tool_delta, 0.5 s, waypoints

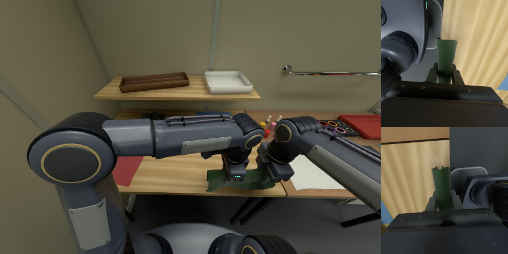R 255 437 222, 0 100 0, 0 0 -100, 30. L 127 436 221, 0 100 0, 0 0 100, 31. Base. Head 0 42. Camera 549, 0 67 74, 100 0 0

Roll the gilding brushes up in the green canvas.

R503504524500500500495 L497496524500499500495 B500500500 E500500
